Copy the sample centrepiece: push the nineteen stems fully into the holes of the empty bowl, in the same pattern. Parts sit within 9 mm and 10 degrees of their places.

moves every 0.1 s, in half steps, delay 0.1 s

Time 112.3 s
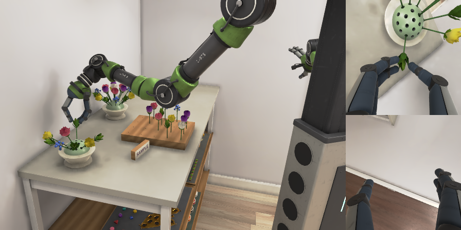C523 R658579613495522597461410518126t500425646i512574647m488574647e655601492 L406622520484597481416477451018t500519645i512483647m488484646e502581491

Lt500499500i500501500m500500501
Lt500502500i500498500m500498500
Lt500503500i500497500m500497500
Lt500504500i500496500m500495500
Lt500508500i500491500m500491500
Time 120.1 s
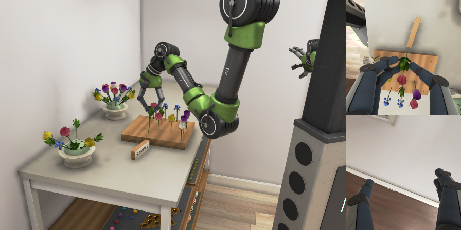C523 R658579613495522597461410518126t500425646i512574647m488574647e655601492 L477612529501599486404504526018t500520645i512482647m488488647e539599473

L395492476468502533500
L395494476468502533500
L397498475471500532500
L399500476471500532500
L407506478475500529500
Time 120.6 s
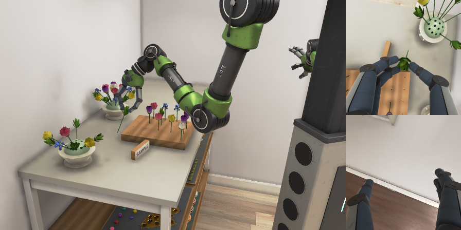C523 R658579613495522597461410518126t500425646i512574647m488574647e655601492 L453611523478590463405488527018t500520645i512482647m488488647e533597479

L418508479476502526500
L432514483481502522500
L448518487483500518500
L466522490490500513500
L481524494493500508500
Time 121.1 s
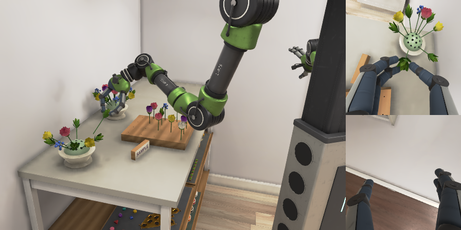C523 R658579613495522597461410518126t500425646i512574647m488574647e655601492 L438614520465579450407478530018t500520645i512482647m488488647e530596481

L493516496
L499508497
hold
hold
hold
hold
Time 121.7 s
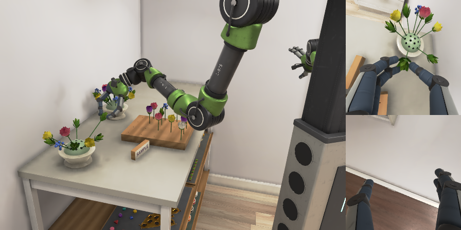C523 R658579613495522597461410518126t500425646i512574647m488574647e655601492 L437616520464578449408477530018t500520645i512482647m488488647e530596481

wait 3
L499498493
L498498487
L492504482
L488510480
L489512483
L491510488
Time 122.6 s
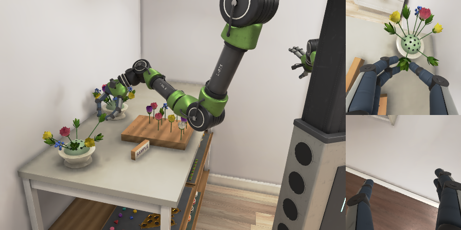C523 R658579613495522597461410518126t500425646i512574647m488574647e655601492 L435617517464578449408477530018t500520645i512482647m488488647e530597479

L491510491
L491510491
L491512488
L490514485
L488516484
